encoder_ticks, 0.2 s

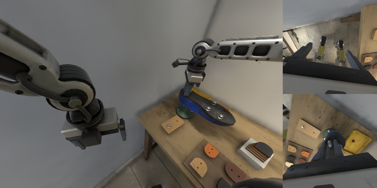R joints 116 59 -123 99 -79 78 150, 448 -323 164, 0 -1 -100, 91 -41 0, 24. L joints 153 3 -139 133 -37 33 -111, 271 68 182, 0 0 -100, 0 -100 0, 110. Torso joints 412. Base. Camera 122 -17 491, 72 -15 -67, -21 -98 0
3369,2718,645,3177,1152,2935,3752,24,3788,2076,463,3561,1627,2422,786,110,412,0,0,2048

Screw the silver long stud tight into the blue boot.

3368,2722,649,3176,1155,2935,3725,24,3789,2077,463,3561,1627,2421,786,110,412,0,0,2048
